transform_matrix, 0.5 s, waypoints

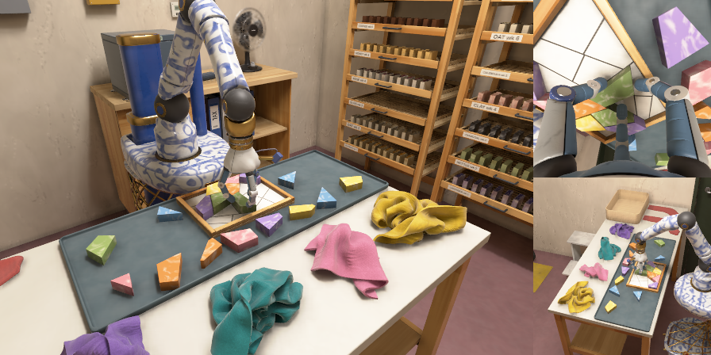R 471 2 53, 1 0 -100, 40 -92 0, 45, tips 0 -33 147, 25 14 146, -26 15 146. Base. Camera 1124 -415 531, -70 53 -48, 60 80 -1
matrix: 0.917 0.398 0.006 0.471 0.398 -0.917 0.003 0.002 0.007 -0.001 -1.000 0.053; gripper: 0.045; thumb: 0.000 -0.033 0.147; index: 0.025 0.014 0.146; middle: -0.026 0.015 0.146
base: 0.000 0.000 0.000

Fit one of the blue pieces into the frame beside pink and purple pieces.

matrix: 0.967 0.253 0.002 0.507 0.253 -0.967 0.001 0.068 0.002 -0.001 -1.000 0.072; gripper: 0.060; thumb: 0.000 -0.038 0.147; index: 0.033 0.019 0.146; middle: -0.033 0.018 0.146
